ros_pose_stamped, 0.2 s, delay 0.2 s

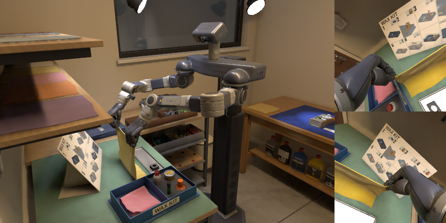R 557 -221 1023, -1 14 -99, 100 0 -1, 0, tips 16 44 125, 27 48 125, 5 49 126, -10 43 56, -22 41 51. L 563 21 1022, -1 -9 -100, -100 7 0, 0, tips 15 -41 125, 22 -48 125, 7 -47 126, -10 -43 56, -22 -42 51. Base. Camera 955 988 1576, -49 -80 -35, -85 53 -3
right_pose: {position: {x: 0.5565, y: -0.2205, z: 1.0226}, orientation: {x: -0.704, y: -0.707, z: -0.047, w: 0.051}}
right_gripper: {position: 0.0000}
right_thumb: {thumb_x: 0.0156, thumb_y: 0.0442, thumb_z: 0.1253}
right_index: {index_x: 0.0270, index_y: 0.0484, index_z: 0.1251}
right_middle: {middle_x: 0.0049, middle_y: 0.0490, middle_z: 0.1257}
right_ring: {ring_x: -0.0104, ring_y: 0.0428, ring_z: 0.0559}
right_little: {little_x: -0.0219, little_y: 0.0415, little_z: 0.0511}
left_pose: {position: {x: 0.5626, y: 0.0214, z: 1.0218}, orientation: {x: 0.683, y: -0.729, z: 0.029, w: 0.034}}
left_gripper: {position: 0.0000}
left_thumb: {thumb_x: 0.0145, thumb_y: -0.0412, thumb_z: 0.1245}
left_index: {index_x: 0.0225, index_y: -0.0478, index_z: 0.1249}
left_middle: {middle_x: 0.0073, middle_y: -0.0473, middle_z: 0.1259}
left_ring: {ring_x: -0.0101, ring_y: -0.0427, ring_z: 0.0557}
left_little: {little_x: -0.0220, little_y: -0.0420, little_z: 0.0509}
base: {forward: 0.0000, left: 0.0000, turn_left: 0.000}

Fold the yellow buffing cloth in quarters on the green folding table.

right_pose: {position: {x: 0.5833, y: -0.2223, z: 0.9977}, orientation: {x: -0.705, y: -0.706, z: -0.048, w: 0.050}}
right_thumb: {thumb_x: 0.0183, thumb_y: 0.0742, thumb_z: 0.1124}
right_index: {index_x: 0.0191, index_y: 0.0350, index_z: 0.1193}
right_middle: {middle_x: 0.0050, middle_y: 0.0362, middle_z: 0.1181}
right_ring: {ring_x: -0.0102, ring_y: 0.0425, ring_z: 0.0559}
right_little: {little_x: -0.0212, little_y: 0.0407, little_z: 0.0514}
left_pose: {position: {x: 0.5895, y: 0.0203, z: 0.9971}, orientation: {x: 0.683, y: -0.729, z: 0.030, w: 0.033}}
left_thumb: {thumb_x: 0.0179, thumb_y: -0.0657, thumb_z: 0.1137}
left_index: {index_x: 0.0198, index_y: -0.0373, index_z: 0.1207}
left_middle: {middle_x: 0.0046, middle_y: -0.0358, middle_z: 0.1191}
left_ring: {ring_x: -0.0106, ring_y: -0.0422, ring_z: 0.0560}
left_little: {little_x: -0.0214, little_y: -0.0412, little_z: 0.0512}
base: {forward: 0.0000, left: 0.0001, turn_left: 0.000}
